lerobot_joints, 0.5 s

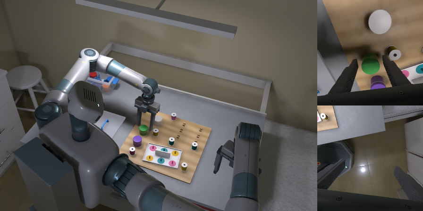R joints 25 113 1 120 -58 101 -151, 334 -503 362, 0 0 -100, 0 -100 0, 128. L joints 92 30 -102 105 -84 79 86, 539 107 53, -14 -3 -99, 21 -98 0, 64. Torso joints 680. Base. Camera -430 -724 1431, 57 44 -69, 64 -77 4
{"right_j1.pos": 24.7, "right_j2.pos": 112.8, "right_j3.pos": 0.9, "right_j4.pos": 120.3, "right_j5.pos": -57.9, "right_j6.pos": 101.2, "right_j7.pos": -151.3, "right_grip.pos": 100, "left_j1.pos": 91.5, "left_j2.pos": 30.2, "left_j3.pos": -102.2, "left_j4.pos": 105.5, "left_j5.pos": -83.7, "left_j6.pos": 78.9, "left_j7.pos": 85.7, "left_grip.pos": 50, "t1.pos": 680.2, "forward.pos": 0.0, "left.pos": 0.0, "turn_left.pos": 0.0}

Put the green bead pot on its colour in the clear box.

{"right_j1.pos": 24.7, "right_j2.pos": 112.7, "right_j3.pos": 0.8, "right_j4.pos": 120.4, "right_j5.pos": -57.9, "right_j6.pos": 101.1, "right_j7.pos": -151.3, "right_grip.pos": 100, "left_j1.pos": 91.4, "left_j2.pos": 30.3, "left_j3.pos": -102.1, "left_j4.pos": 105.6, "left_j5.pos": -84.0, "left_j6.pos": 78.9, "left_j7.pos": 85.8, "left_grip.pos": 45, "t1.pos": 680.5, "forward.pos": 0.0, "left.pos": 0.0, "turn_left.pos": 0.0}
